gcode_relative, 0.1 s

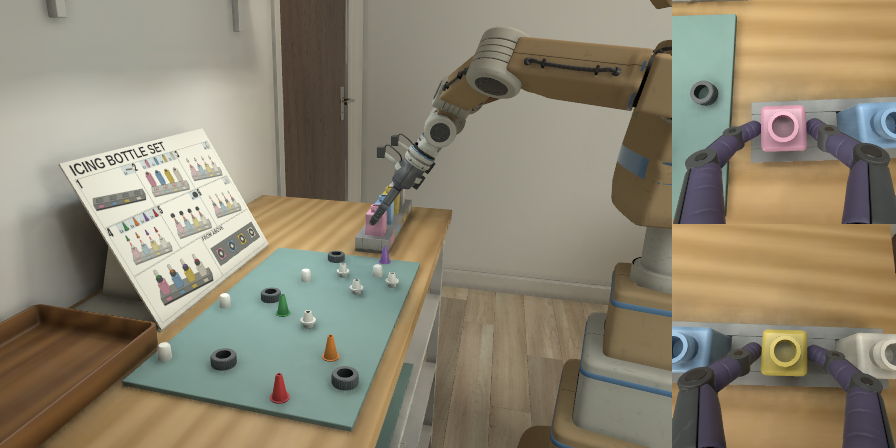R 619 -55 77, 54 10 -84, 19 -98 0, 43, tips 0 -30 146, 0 30 146. L 584 117 77, 53 10 -84, 19 -98 0, 43, tips 0 30 146, 0 -30 146. Base. Camera 141 1184 425, 44 -85 -30, -89 -46 0

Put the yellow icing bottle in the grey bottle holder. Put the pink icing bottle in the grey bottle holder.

T1 G91 G1 X-2.2 Y0.0 Z13.8 A0.0 B0.0 C0.5 S63.2
T1 M100 (index) 0.0 -1.0 0.0
T2 G91 G1 X1.1 Y0.5 Z12.6 A0.0 B0.0 C-0.5 S63.1
